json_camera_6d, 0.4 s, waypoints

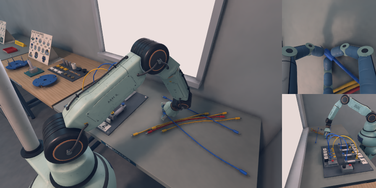R 154 129 968, -25 40 88, 42 86 -27, 16, tips 0 -19 132, 13 5 132, -13 5 132. Base. Camera 693, -1 -80 -60
{"arm": {"position": [0.154, 0.129, 0.968], "rotation": [0.871, -0.307, 0.384, 0.425, 0.863, -0.275], "gripper": 0.016, "thumb": [0.000, -0.019, 0.132], "index": [0.013, 0.005, 0.132], "middle": [-0.013, 0.005, 0.132]}, "base": [0.000, 0.000, 0.000]}

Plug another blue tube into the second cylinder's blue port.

{"arm": {"position": [0.152, 0.123, 0.964], "rotation": [0.870, -0.305, 0.387, 0.424, 0.863, -0.273], "gripper": 0.000, "thumb": [0.000, -0.016, 0.131], "index": [0.010, 0.006, 0.130], "middle": [-0.008, 0.005, 0.130]}, "base": [0.000, 0.000, 0.000]}
